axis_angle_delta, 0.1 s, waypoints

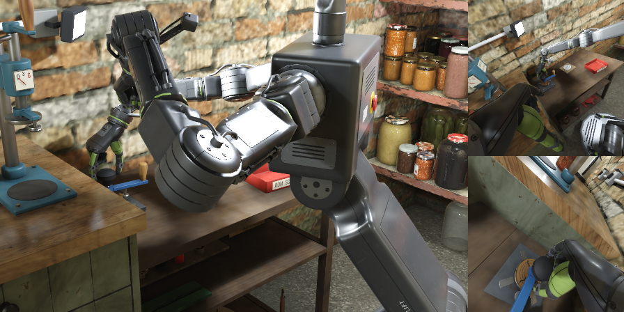R 631 -82 110, 0 -1 -100, 45 89 -1, 38, tips 16 11 124, 14 83 126, 7 44 66, -10 41 59, -22 41 53. L 289 227 409, -20 -26 -95, -77 64 -1, 72, tips 15 12 123, 15 -106 124, 6 -44 74, -10 -40 66, -21 -39 60. Base. Camera -223 1167 750, 33 -87 -37, -93 -36 1

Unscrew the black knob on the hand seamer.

right position: -0.2 0.1 0.1; rotation: 0.02 0.00 -1.00 25.5; gripper: 3.8; thumb: -0.1 0.0 0.0; index: 0.0 0.1 0.0; middle: 0.0 0.0 0.8; ring: 0.0 -0.1 0.5; little: 0.1 -0.2 0.4
left position: -0.1 -0.1 0.0; rotation: 0.67 -0.73 -0.11 0.1; gripper: 7.1; thumb: 0.0 0.0 0.0; index: 0.0 0.0 0.0; middle: 0.0 0.0 0.1; ring: 0.0 0.0 0.0; little: 0.0 0.0 0.0
base: 0.0 0.0 0.0
